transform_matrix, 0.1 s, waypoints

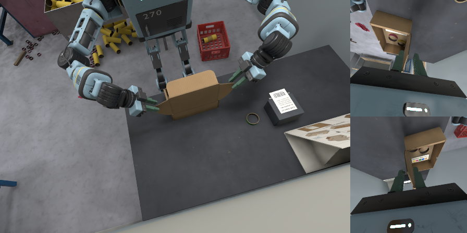R 580 -154 1003, -1 61 -79, -100 -1 1, 26. L 581 193 1003, 0 -61 -80, 100 1 -1, 25. Base. Camera 984 -81 1692, -43 0 -90, 25 96 -12
right matrix: -0.002 -1.000 -0.011 0.580 -0.793 -0.006 0.609 -0.154 -0.609 0.010 -0.793 1.003; gripper: 0.026
left matrix: -0.015 1.000 0.003 0.581 0.795 0.014 -0.607 0.193 -0.607 -0.007 -0.795 1.003; gripper: 0.025
base: 0.000 0.000 0.000

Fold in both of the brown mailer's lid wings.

right matrix: 0.004 -1.000 -0.004 0.579 -0.793 -0.006 0.609 -0.146 -0.609 0.001 -0.793 0.991; gripper: 0.000
left matrix: -0.025 1.000 -0.006 0.581 0.795 0.016 -0.606 0.185 -0.606 -0.020 -0.796 0.991; gripper: 0.000
